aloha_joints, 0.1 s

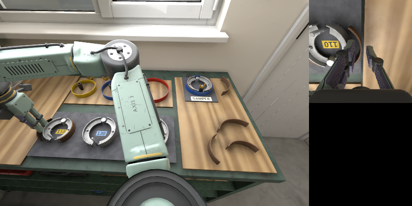R joints -12 107 -88 93 107 -91 -74, 493 461 58, 0 0 -100, 1 100 0, 24. Torso joints 563. Base. Camera 235 3 491, 67 3 -74, 4 -100 0
[-0.204, 1.872, -1.541, 1.626, 1.875, -1.580, -1.298, 0.20, 0.563, 0.000, 0.000, 0.000]

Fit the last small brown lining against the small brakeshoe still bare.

[-0.163, 1.896, -1.531, 1.668, 1.899, -1.579, -1.295, 0.36, 0.563, 0.000, 0.000, 0.000]
